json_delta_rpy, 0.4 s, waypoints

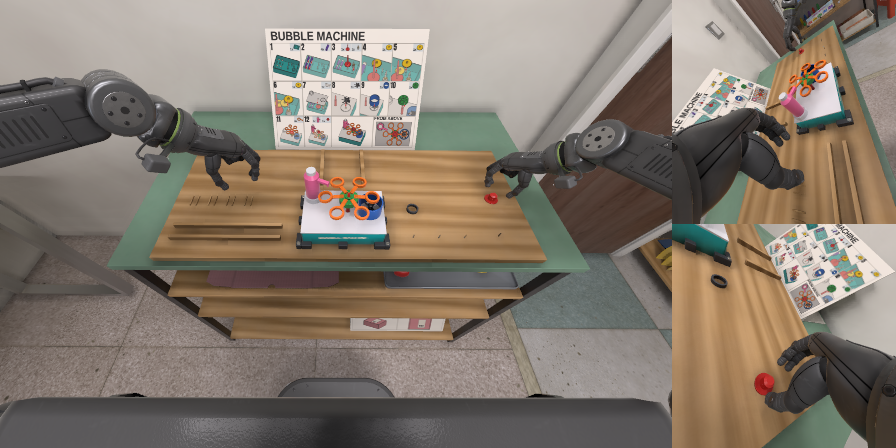R 561 -392 60, 0 0 -100, 77 64 0, 38, tips 13 14 104, 20 65 105, 5 65 105, -8 34 56, -18 33 50. L 484 186 165, 1 -1 -100, -52 85 -1, 42, tips 13 -12 105, 20 -67 105, 5 -67 106, -8 -34 55, -18 -33 50. Base. Head 0 54. Camera 126 0 522, 58 0 -82, 0 -100 0

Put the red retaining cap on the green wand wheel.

{"right": {"position": {"x": 0.2, "y": -0.2, "z": -0.1}, "grip": 0.47, "thumb": {"thumb_x": 0.1, "thumb_y": -0.5, "thumb_z": -0.1}, "index": {"index_x": 0.2, "index_y": -0.6, "index_z": 0.0}, "middle": {"middle_x": 0.5, "middle_y": -0.1, "middle_z": -0.1}, "little": {"little_x": 0.5, "little_y": -0.4, "little_z": -0.1}}, "left": {"position": {"x": -4.9, "y": 15.0, "z": -4.7}, "rotation": {"roll": 0.0, "pitch": 0.5, "yaw": -2.2}, "thumb": {"thumb_x": -0.1, "thumb_y": 0.2, "thumb_z": 0.1}, "index": {"index_x": 0.0, "index_y": 0.2, "index_z": 0.0}, "ring": {"ring_x": -0.1, "ring_y": 0.0, "ring_z": 0.0}, "little": {"little_x": 0.5, "little_y": -0.4, "little_z": -0.7}}}
